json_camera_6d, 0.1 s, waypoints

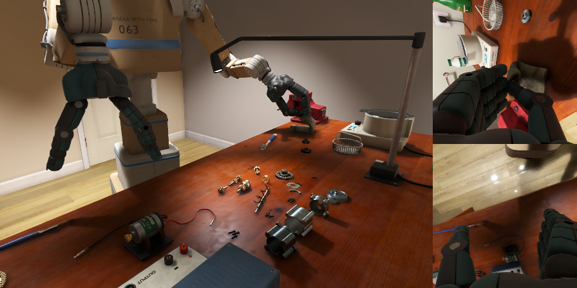R -232 14 579, 0 94 33, 87 -16 46, 156, tips 0 -96 181, 43 93 184, 14 93 184, -14 93 184, -43 93 184. L 359 -140 1125, 73 68 -5, -58 66 47, 0, tips 0 15 180, 43 -5 184, 14 -6 184, -14 -6 184, -43 -5 184. Camera 1094, 0 -94 -33
{"right": {"position": [-0.232, 0.014, 0.579], "rotation": [-0.485, -0.293, 0.824, 0.875, -0.160, 0.458], "gripper": 0.156, "thumb": [0.000, -0.096, 0.181], "index": [0.043, 0.093, 0.184], "middle": [0.014, 0.093, 0.184], "ring": [-0.014, 0.093, 0.184], "little": [-0.043, 0.093, 0.184]}, "left": {"position": [0.359, -0.140, 1.125], "rotation": [-0.356, 0.318, -0.879, -0.578, 0.663, 0.475], "gripper": 0.000, "thumb": [0.000, 0.015, 0.180], "index": [0.043, -0.005, 0.184], "middle": [0.014, -0.006, 0.184], "ring": [-0.014, -0.006, 0.184], "little": [-0.043, -0.005, 0.184]}}

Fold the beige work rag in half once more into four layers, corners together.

{"right": {"position": [-0.232, 0.015, 0.578], "rotation": [-0.485, -0.292, 0.825, 0.875, -0.161, 0.457], "gripper": 0.156, "thumb": [0.000, -0.096, 0.181], "index": [0.043, 0.093, 0.184], "middle": [0.014, 0.093, 0.184], "ring": [-0.014, 0.093, 0.184], "little": [-0.043, 0.093, 0.184]}, "left": {"position": [0.361, -0.138, 1.123], "rotation": [-0.354, 0.319, -0.879, -0.582, 0.660, 0.474], "gripper": 0.001, "thumb": [0.000, -0.003, 0.172], "index": [0.043, 0.003, 0.180], "middle": [0.014, 0.003, 0.180], "ring": [-0.014, 0.003, 0.180], "little": [-0.043, 0.003, 0.180]}}
